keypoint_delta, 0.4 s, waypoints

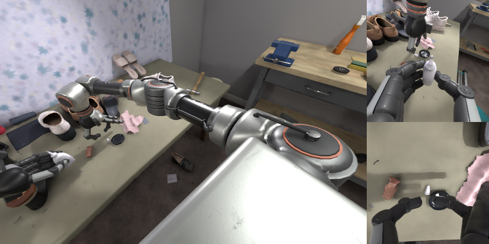R -394 538 422, 3 100 4, 56 -5 83, 20, tips 0 -20 129, 23 101 131, 0 18 130, -23 99 132. L -419 435 223, 38 49 79, 92 -13 -37, 16, tips 0 19 144, 23 -12 146, 0 -14 146, -23 -14 146. Base. Camera 594, 0 73 68, 100 0 0

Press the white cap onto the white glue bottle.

R502536500497500496503500503t500500500i500501499m500500500r500503497 L500500500486502506514498495t500477490i500512495m500514494r500512495 B500500500
